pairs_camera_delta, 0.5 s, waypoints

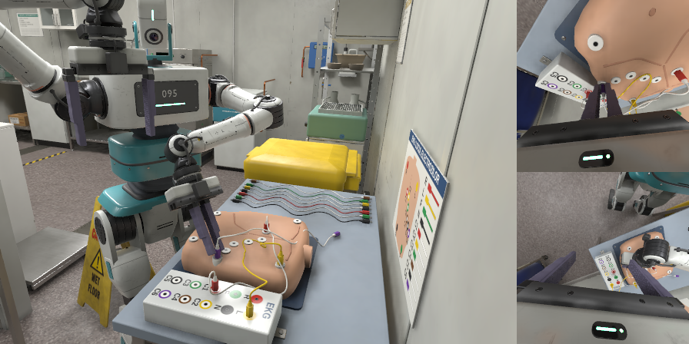R -287 -78 676, -3 94 34, 74 -21 65, 128. L -104 182 787, 36 92 -11, 73 -21 65, 14. Base. Camera 538, 3 -94 -34

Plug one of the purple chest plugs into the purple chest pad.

R: position x=+0 y=+0 z=+0 | L: position x=+8 y=-17 z=-14 grip=+15 | base forward=+0 left=+0 turn_left=+0.0
